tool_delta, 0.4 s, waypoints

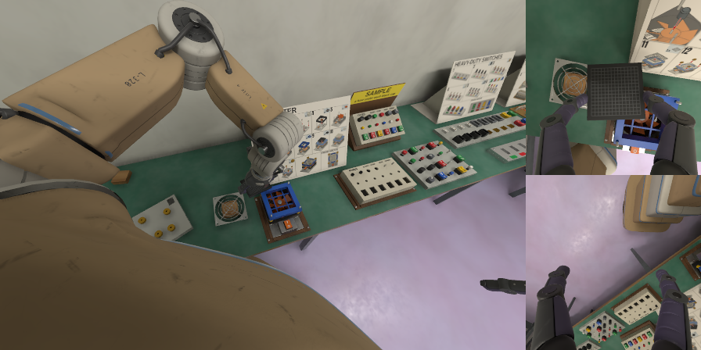R 440 339 -19, 0 100 0, -88 0 47, 126, tips 0 -74 146, 0 74 147. L -25 518 316, -15 95 26, 88 1 47, 80, tips 0 52 146, 0 -45 147. Base. Head 28 55. Camera 650, 0 82 57, 100 0 0

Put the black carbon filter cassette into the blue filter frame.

R500501500501500500500i500500500 L437554480494496518485t500487500i500520498 B500500499
